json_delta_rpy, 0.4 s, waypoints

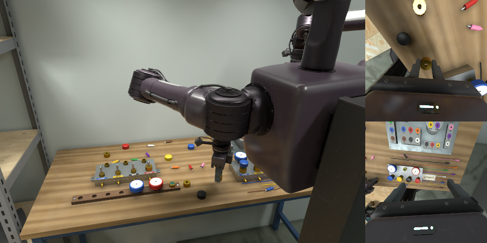R 405 -315 343, 0 0 -100, 0 -100 0, 110. L 321 73 61, 1 0 -100, 76 -65 1, 29. Base. Camera -369 511 673, 84 -34 -42, -38 -93 1

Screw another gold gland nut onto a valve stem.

{"right": {"position": {"x": -0.1, "y": -0.1, "z": 0.5}, "rotation": {"roll": 0.0, "pitch": -0.1, "yaw": 0.0}}, "left": {"position": {"x": 25.0, "y": 40.9, "z": 56.6}, "rotation": {"roll": 0.1, "pitch": 0.4, "yaw": 22.0}, "grip": 0.21}, "base": {"forward": -0.2, "left": 0.0, "turn_left": 0.0}}
